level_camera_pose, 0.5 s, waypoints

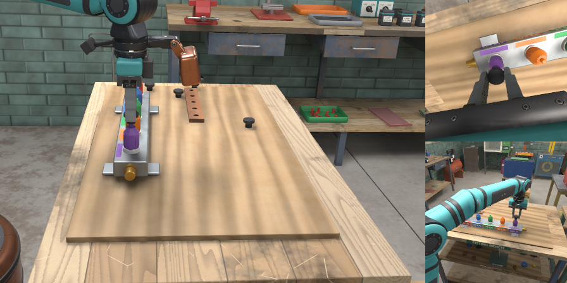R -149 381 1016, 0 100 0, -10 0 100, 28. Camera 525, 2 40 92, 100 -5 0
R463595504500600500490500600028

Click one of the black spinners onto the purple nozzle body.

R463598504500600500490500600018
